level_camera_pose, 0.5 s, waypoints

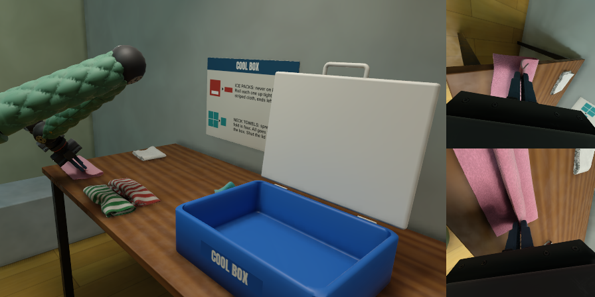R -579 479 1336, 46 80 38, 62 -60 51, 5. L -738 478 1525, 45 80 38, 62 -59 51, 5. Camera 525, 1 27 96, 100 -3 0
R355620584546580538562440551005 L316620631545580538562441551005

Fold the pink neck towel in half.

R354621584546580539561440551006 L315621631546580538561440551006
